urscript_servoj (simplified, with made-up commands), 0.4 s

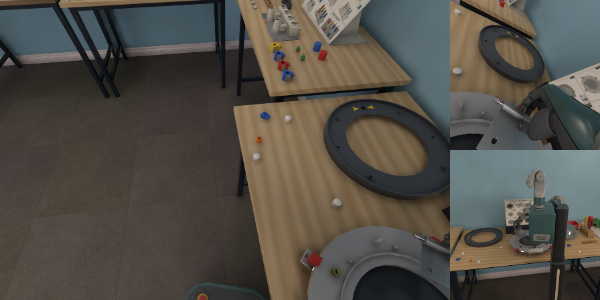R joints 87 127 -111 131 51 -43 44, 271 -462 930, -2 1 -100, 92 -39 -2, 12, tips 15 36 124, 24 64 125, 6 64 125, -10 42 56, -22 42 52. Torso joints 731. Base. Camera 121 3 1441, 57 8 -82, 13 -99 0
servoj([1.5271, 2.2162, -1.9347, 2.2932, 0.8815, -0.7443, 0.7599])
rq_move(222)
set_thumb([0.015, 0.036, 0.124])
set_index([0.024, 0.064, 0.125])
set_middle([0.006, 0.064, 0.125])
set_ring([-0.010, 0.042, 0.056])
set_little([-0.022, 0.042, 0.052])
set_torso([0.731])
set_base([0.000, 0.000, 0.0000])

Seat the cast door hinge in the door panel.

servoj([1.6610, 2.3513, -2.0255, 2.2805, 0.6695, -0.9688, 1.1247])
rq_move(255)
set_thumb([0.017, 0.056, 0.117])
set_index([0.023, 0.056, 0.122])
set_middle([0.005, 0.054, 0.121])
set_little([-0.021, 0.042, 0.052])
set_base([0.000, 0.000, 0.0002])
